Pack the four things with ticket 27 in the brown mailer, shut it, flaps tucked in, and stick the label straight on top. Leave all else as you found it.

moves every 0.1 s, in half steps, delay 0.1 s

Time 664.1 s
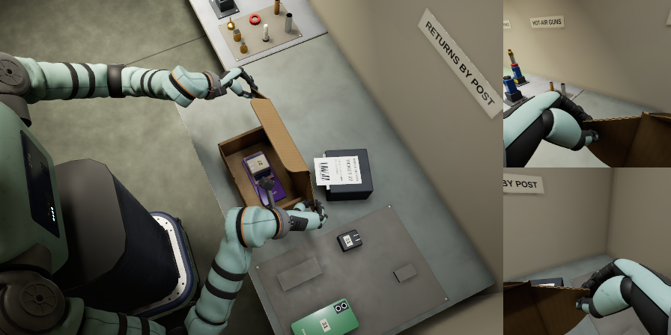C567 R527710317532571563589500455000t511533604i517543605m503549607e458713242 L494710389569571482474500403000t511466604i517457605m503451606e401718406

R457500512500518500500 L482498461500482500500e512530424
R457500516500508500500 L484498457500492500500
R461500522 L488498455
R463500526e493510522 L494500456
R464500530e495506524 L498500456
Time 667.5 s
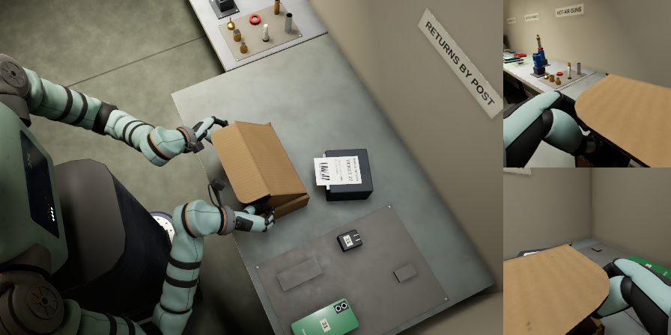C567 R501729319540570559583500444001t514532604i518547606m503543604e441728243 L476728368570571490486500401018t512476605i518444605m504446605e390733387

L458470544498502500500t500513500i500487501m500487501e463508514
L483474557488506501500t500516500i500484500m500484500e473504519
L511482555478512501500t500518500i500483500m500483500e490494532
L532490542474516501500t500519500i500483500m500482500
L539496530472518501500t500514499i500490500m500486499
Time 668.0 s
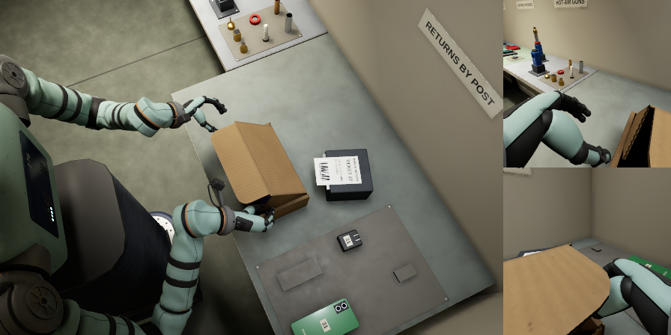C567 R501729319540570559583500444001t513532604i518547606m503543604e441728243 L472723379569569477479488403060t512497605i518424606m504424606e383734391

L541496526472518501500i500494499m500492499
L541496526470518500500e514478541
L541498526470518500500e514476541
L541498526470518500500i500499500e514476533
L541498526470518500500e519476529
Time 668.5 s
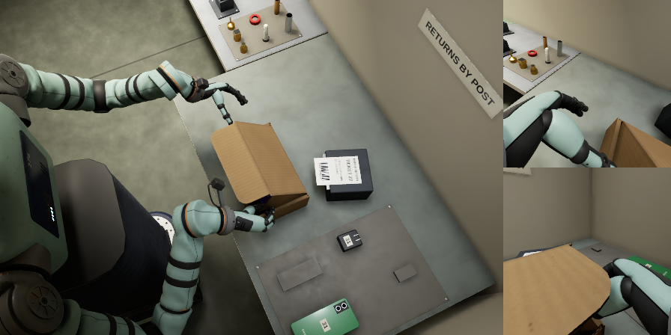C567 R501729319540570559583500444001t513532604i518547606m503543604e441728243 L484723386561559447464462415080t512507604i518414605m504414605e386729401

L541498524472516501500e520472535
L541500522472516501500e523472529
L539502518470518500500e525476515
L536504508470518500500
L532504498470516500500
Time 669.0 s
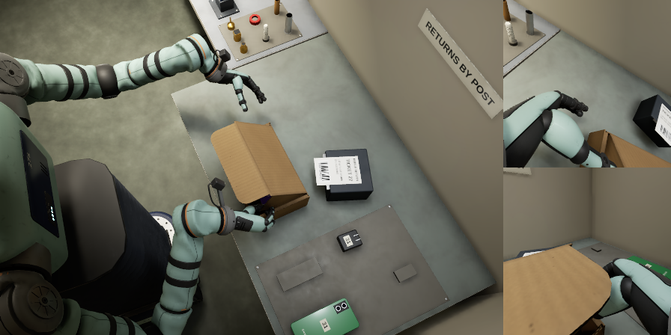C567 R501729319540570559583500444001t513532604i518547606m503543604e441728243 L495723391549541423451440437080t512507604i518414605m504414605e392722409

L527508485472516501500
L521510473472518499500
L518510465470518498500
L516512457472516501500
L519510449480512501500
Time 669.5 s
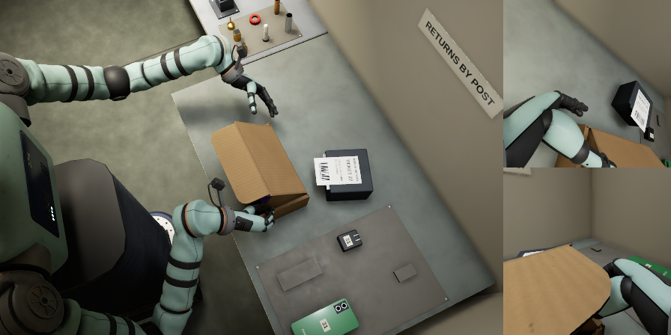C567 R501729319540570559583500444001t513532604i518547606m503543604e440728243 L501725384535516408443426465080t512507604i518414605m504414605e400719406

L519508443488508501500
L508510454
L495512472
L491508486
hold
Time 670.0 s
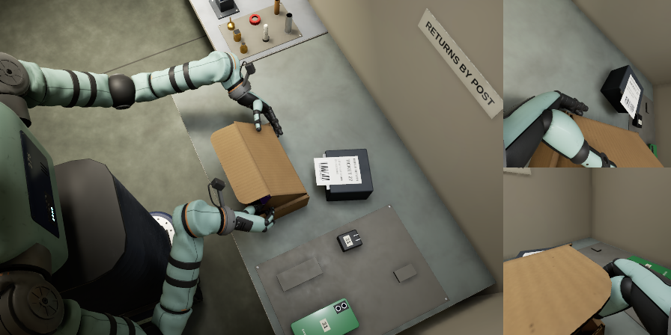C567 R501729319540570559583500444001t513532604i518547606m503543604e440728243 L503728373530509405442423474080t512507604i518414605m504413605e403720399

hold
Lm499501501
Rt498506498i500493497
Rt499502499i500498499 Lm498501501
Rt500499500i500501500m500501500 Lm498502500
Rt500499500m500502500
Rt500498500i500502500m500503500
Rt500498500i500502500m500503500 L498496498498500500500
Rt500494500i500506500m500508501
Rt500495500i500507499m500508501
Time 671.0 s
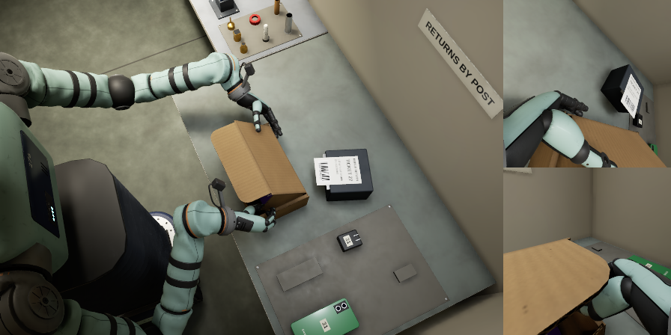C567 R502729319540570559583500444006t513529604i518550606m503545604e441728242 L503728373530509405442423474080t513508604i518414605m503414605e403721399

Ri500504499m500507501
Ri500501500 Lm500501500
R494496496
R479492487i500499500
R467488474t500503500i500497500m500498500
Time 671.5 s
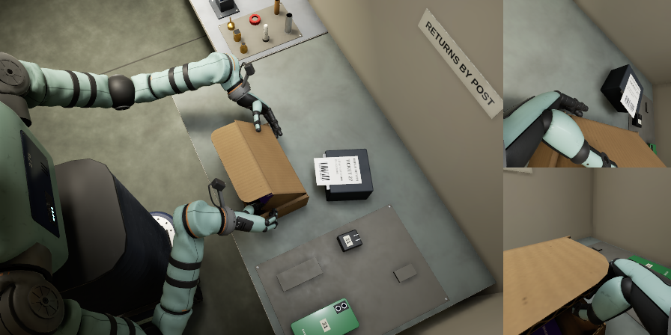C567 R501729319539571559583500444018t512524604i518556605m503554605e440728242 L503728373530508405442423475080t513508604i518414605m503414605e403721399

R482476451t500505500i500495500m500495500e488496461 Lm501500500
R503460434500498500500i500495500e501482444 Lt499499500
R501436446500488496500t500504500i500494500m500495500e513474449
R487416471500478492500t500504500i500494500m500495500e522470461
R476410497501472490500t500504500i500494500m500495500e531468476 L498498500502500498500t499500499
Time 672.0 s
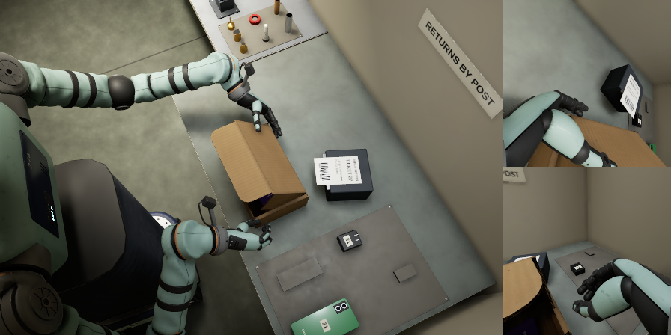C567 R498720307538570561585499448008t513529604i518550606m503549605e438726231 L503728373530508405442423475080t513507604i518414605m504414605e403721399

R469414518501468488500t500504500i500494500m500495500 L496498500502500496500t499499499
R462442546501466486500t500504500m500496500 L496500500502500496500
R456472570501466488500t500504500 L496500500502500496500t498497501
R454492584501466488500t500502499i499496498e520498531 L496498500502500496500t497494501
R451500590501468488500t501507498i499494498m500497499e520498535 L496498498502500496500
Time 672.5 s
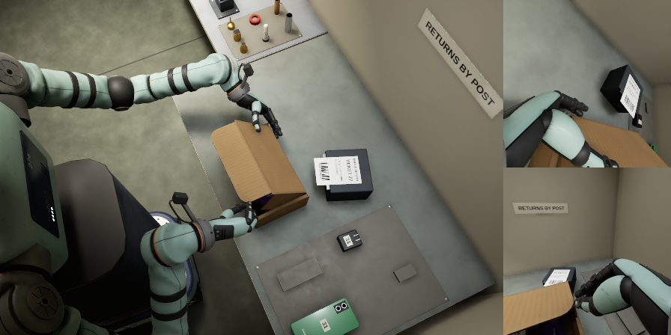C567 R489703315525566570596489475000t513534605i518543606m503542605e446720231 L503729373530509405440424474080t516508603i518414605m504414605e402721399

R451504592501468488500t501506498e518500539 L496498498502500494500t495495501
R453506592503468488500t501504499i500497499m500499500e518498541 Lt494496501
R453508592503466490500m500499500
R458512584501470490500 Lt493497500
R475524555500480494500
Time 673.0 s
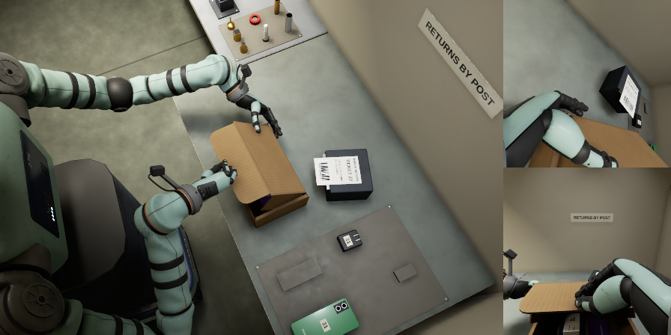C567 R476704341510564576597478505000t512534604i518541605m503541605e451720242 L503729373531509405438426473078t515505604i518414605m504414605e401722398

R491534526
R500540508502498498500t500503499i500499500e491504486
R504542502502498496500 L498498498
R510540503504500492500m500501500 L498498498500500498500
R516538507507500486500 L498498500
